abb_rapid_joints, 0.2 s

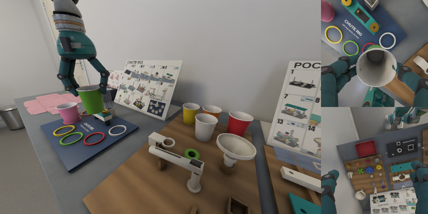R joints 99 104 -55 124 124 -106 -39, 284 -332 370, 0 0 -100, 0 100 0, 126, tips 0 -75 146, 12 74 147, -12 74 147. L joints 58 130 -66 133 -72 63 -21, 240 452 184, 1 0 -100, 76 -65 1, 58, tips 0 42 146, 12 -33 147, -12 -33 147. Torso joints 481. Base. Head 46 24. Camera 172 66 270, 64 66 -41, 72 -70 0
T_ROB_R: MoveAbsJ [99.2,103.5,-54.9,124.4,124.4,-106.4,-38.9], vmax, fine, tool0;
T_ROB_R: g_MoveTo 126.1;
T_ROB_R: Set_thumb [0.0,-74.9,145.6];
T_ROB_R: Set_index [11.5,73.7,146.7];
T_ROB_R: Set_middle [-11.5,73.7,146.7];
T_ROB_L: MoveAbsJ [57.8,129.6,-65.7,133.0,-71.6,62.8,-21.2], vmax, fine, tool0;
T_ROB_L: g_MoveTo 57.5;
T_ROB_L: Set_thumb [0.0,41.8,145.8];
T_ROB_L: Set_index [11.5,-32.7,147.0];
T_ROB_L: Set_middle [-11.5,-33.0,146.7];
Set_torso [480.8];
Set_base [0.0,0.0,0.0];
Set_head [45.8,24.0];

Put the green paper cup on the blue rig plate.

T_ROB_R: MoveAbsJ [99.3,103.5,-54.7,124.3,124.5,-106.5,-38.9], vmax, fine, tool0;
T_ROB_R: Set_index [11.5,73.6,146.8];
T_ROB_R: Set_middle [-11.5,73.6,146.8];
T_ROB_L: MoveAbsJ [57.8,139.3,-74.6,134.6,-69.9,57.5,-32.1], vmax, fine, tool0;
T_ROB_L: g_MoveTo 55.5;
T_ROB_L: Set_thumb [0.0,40.6,145.8];
T_ROB_L: Set_index [11.5,-31.7,146.9];
T_ROB_L: Set_middle [-11.5,-32.2,146.6];
